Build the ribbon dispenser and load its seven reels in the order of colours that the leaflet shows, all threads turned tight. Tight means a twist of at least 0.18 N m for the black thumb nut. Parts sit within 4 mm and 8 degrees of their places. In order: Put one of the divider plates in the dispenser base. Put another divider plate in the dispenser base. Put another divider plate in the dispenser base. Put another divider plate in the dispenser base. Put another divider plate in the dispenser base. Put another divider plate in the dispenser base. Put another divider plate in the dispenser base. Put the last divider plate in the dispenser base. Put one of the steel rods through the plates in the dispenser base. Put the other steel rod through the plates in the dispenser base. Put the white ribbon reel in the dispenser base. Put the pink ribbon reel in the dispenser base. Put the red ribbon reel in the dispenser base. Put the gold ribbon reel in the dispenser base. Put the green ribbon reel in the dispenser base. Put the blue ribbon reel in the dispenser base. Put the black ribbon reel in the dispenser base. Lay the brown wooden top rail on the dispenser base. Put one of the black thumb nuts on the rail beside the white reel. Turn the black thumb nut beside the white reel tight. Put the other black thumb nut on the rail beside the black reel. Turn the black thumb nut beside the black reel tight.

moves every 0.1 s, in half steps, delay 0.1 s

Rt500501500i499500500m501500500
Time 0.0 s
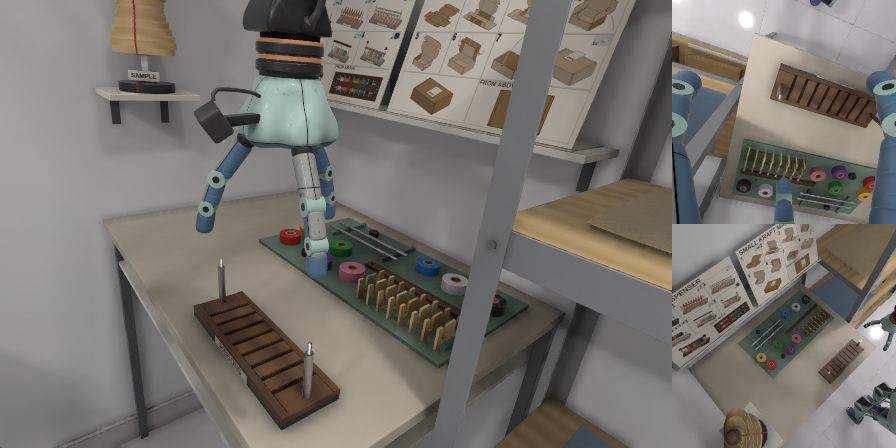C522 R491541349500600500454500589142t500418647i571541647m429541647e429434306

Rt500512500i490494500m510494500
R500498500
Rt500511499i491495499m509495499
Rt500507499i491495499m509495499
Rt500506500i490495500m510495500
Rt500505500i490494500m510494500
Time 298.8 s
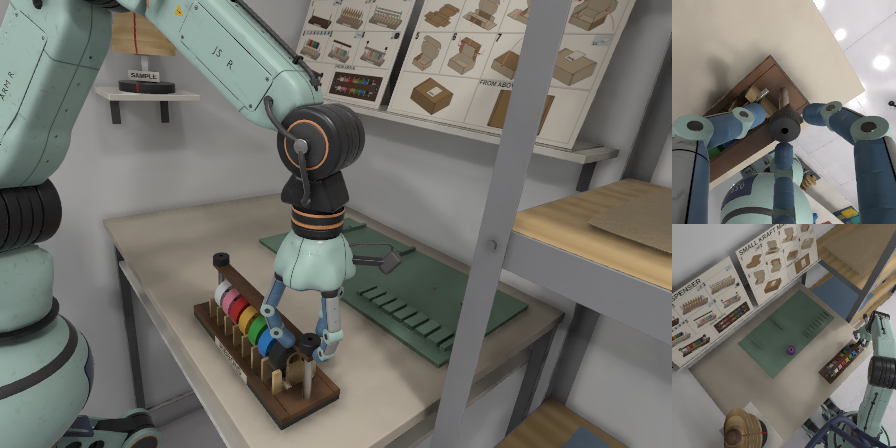C522 R500583358500600499459500409038t500473647i523514647m476513647e429477388

R500500500500380500500
R500500500498378502500
R500500498498380502500
R500500500500380500500
R500500500500382500500
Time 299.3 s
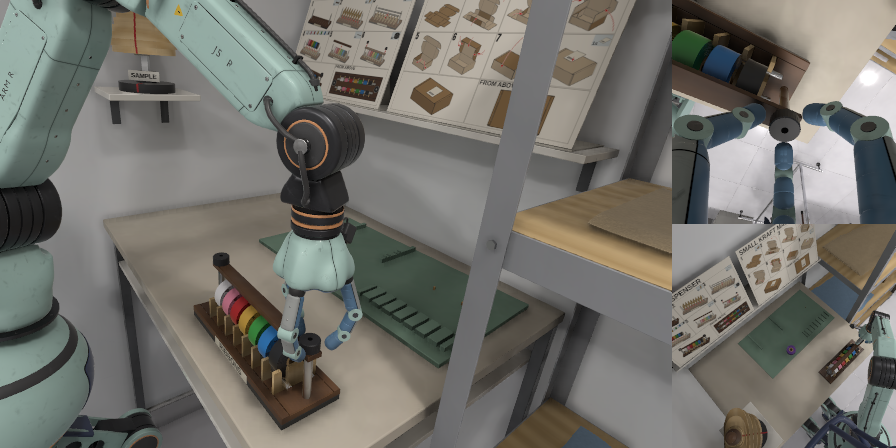C522 R499582358500600500565500424038t500473647i523514647m476513647e429477388

R500500498500380500500
R500500500498380500500
R500500500498380500500
R500500500498382502500
R500500498500380502500
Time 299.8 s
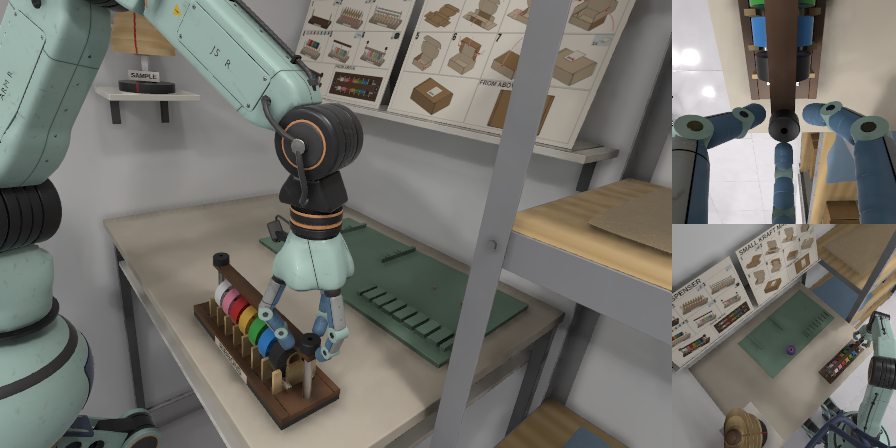C522 R499582358501600500597499525038t500473647i523514647m476513647e429477388

R500500500500380500500
R500500500498382500500
R500500500498380500500
R502500500500380500500t500505500i495497500m505497500
R502500500500380500500
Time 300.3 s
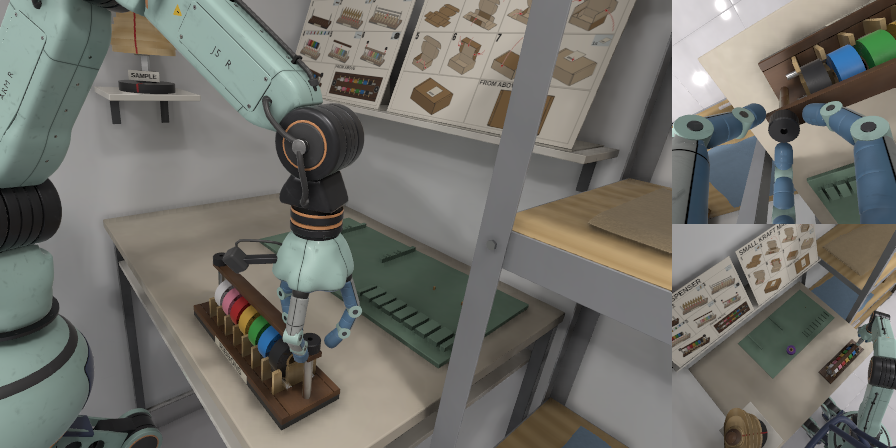C522 R499583358500600500520500598037t500473647i523514647m477513647e429477388

R500500500498380500500t500505500i495497500m505497500
R500502500498380500500t500503499i496497498m504498498
R500502500498394500500t500510496i487492494m512493494
R500500500500478500500t500503499i495497498m505497498
R500500500500566500500t500507497i490493495m511495495
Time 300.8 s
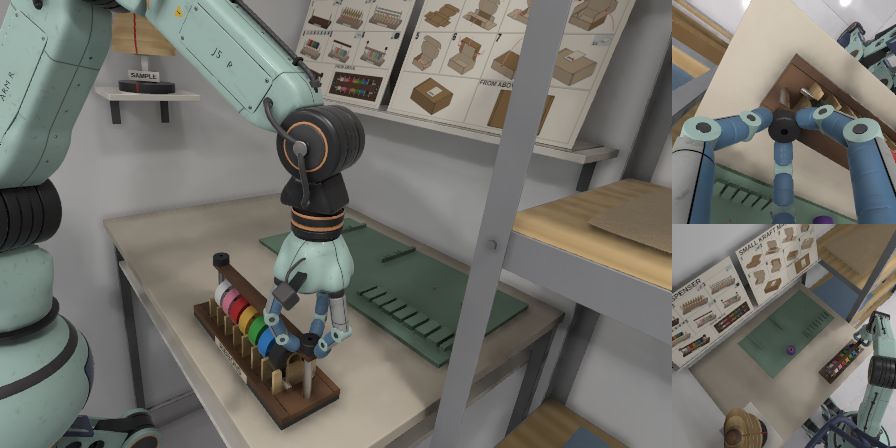C522 R500583358500600500429500571023t500481646i517510646m483509646e429477388

R500500500500606500500t500512495i484491491m516491492
R500500500502614500500i483491491
R500498500502616500500t500511495i483493491m514490492
R500498500500614500500i484494492m513491493
R500500500500616500500t500510496i485494493m512491493
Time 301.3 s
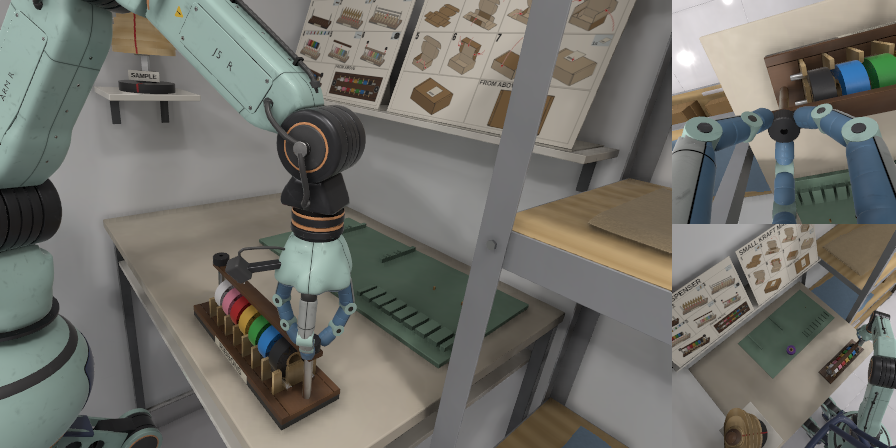C522 R500583358500600500520500598022t500481646i517509646m484510646e429477388

R498498500500614498500t500509496i485494493m512491494
R498498500502616500500i485495493
R500500500502616500500
R500500500500616500500t500508497i487495494m512492494
R500498500500614500500m511492494
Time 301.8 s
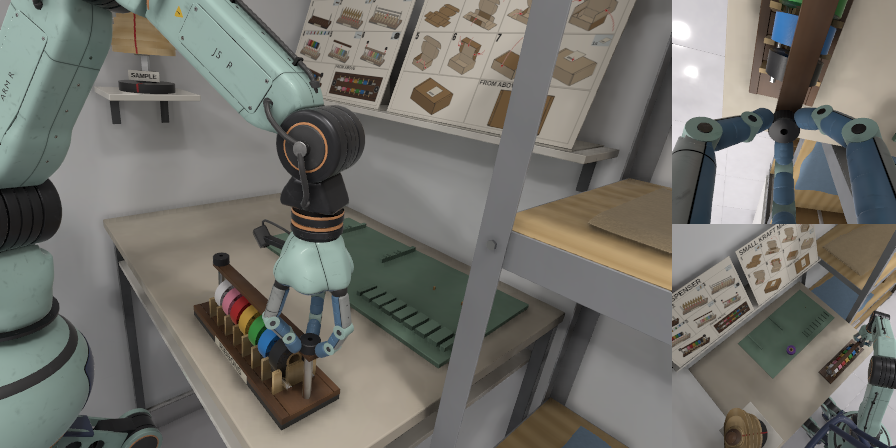C522 R499583358500600500596500528022t500481646i516510646m483509646e429477388

R500498500502614500500
R500500500502616498500t500507497i488495495m510493495
R498500500500616498500i489496495
R500498500500616500500t500505498i491497496m508494496
R500498500502616500500m507494496
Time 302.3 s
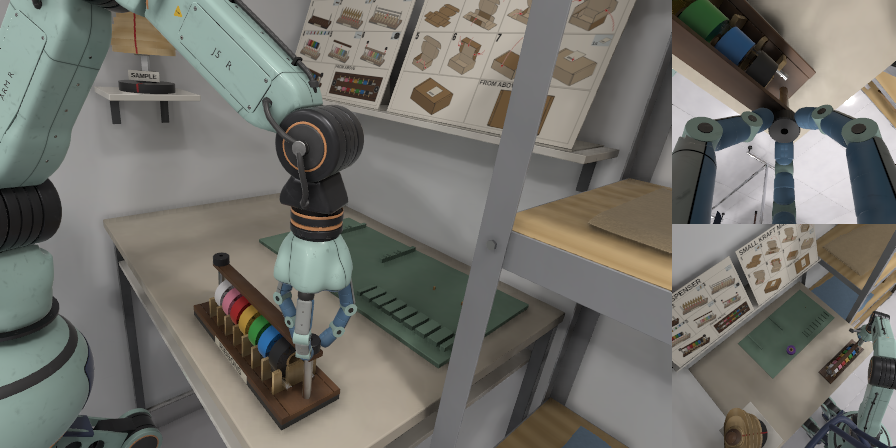C522 R499583358500600499570499429022t500481646i517510646m484510646e429477388

R500500500502616498500i490497496
R500500500500616498500i490498496
R500498500500614500500
R500498500502614500500i488500496m505490496
R500500500502610500500
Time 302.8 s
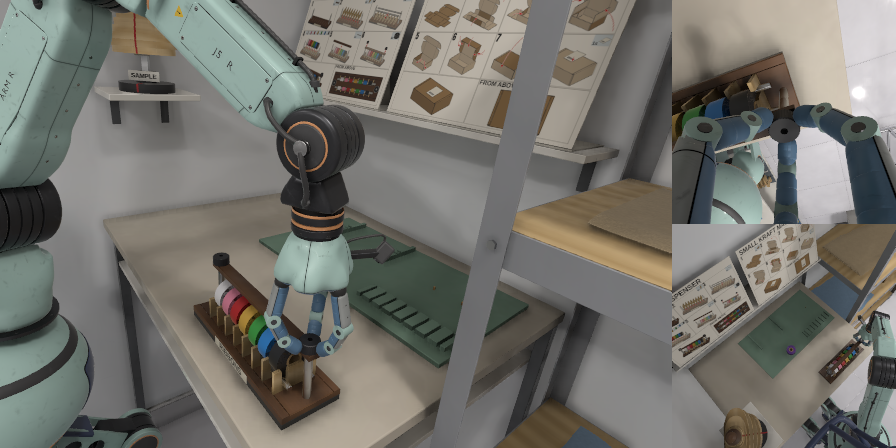C522 R500583358500600500471500404023t500480646i518507646m485513646e429477388

R498500502500568500500i488502496m504487496
R500500502500524500500
hold
hold
R500500502500550500500
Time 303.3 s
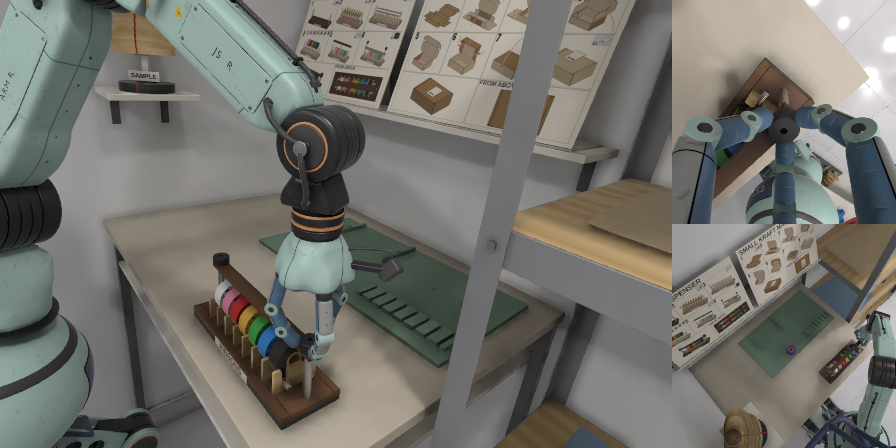C522 R500583358500600500435500424023t500480646i517509646m484510646e429477388

R500500500500590500500
R500500500500568500500
R500500502500526500500
hold
hold
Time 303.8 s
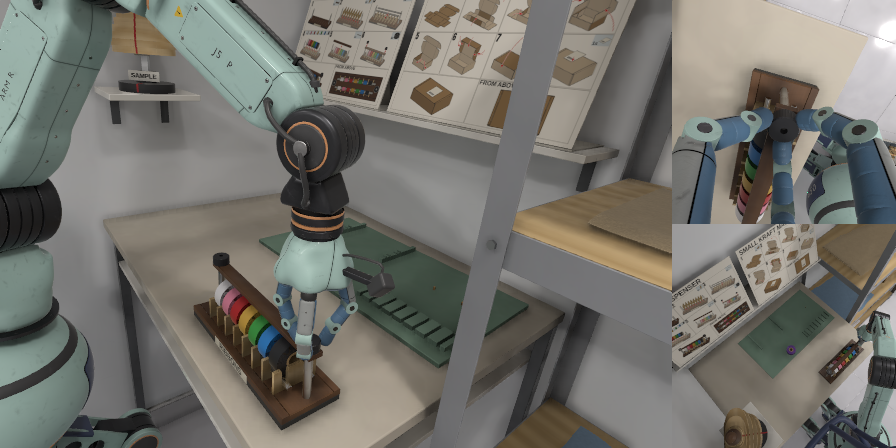C522 R500583358500600500409500458023t500480646i516511646m482508646e429477388

R500500500500548500500t500506497i490497496
R500500500500590500500
R500500500500568500500
Rt500508497i487499495m507490495
Rt500509496i486498494m508488494
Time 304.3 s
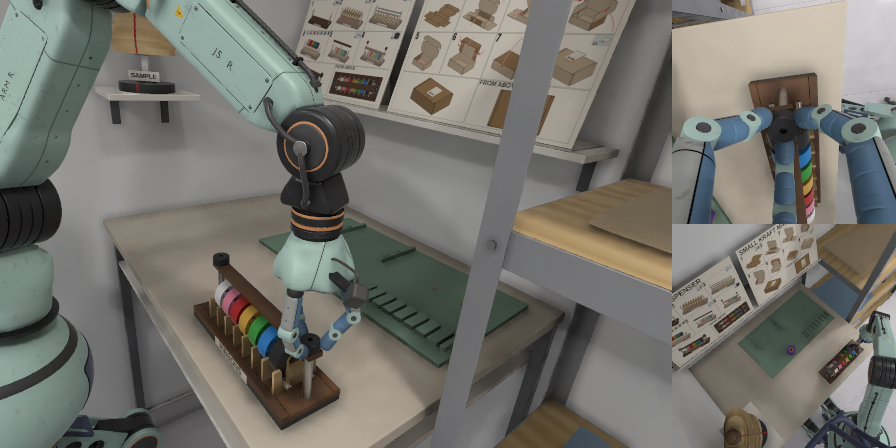C522 R499583358500600500400500500023t500480646i516510646m484510646e429477388

Rt500510496i488495494m509487494
Rt500507497i491496496m508492496
Rt500502499i497499499m502497499
Rt500499500i501501500m499501500
Rt500497500i503502500m497501500
Rt500495500i504503500m495502500
Rt500494500i507503500m494502500
Rt500496500i505501500
hold
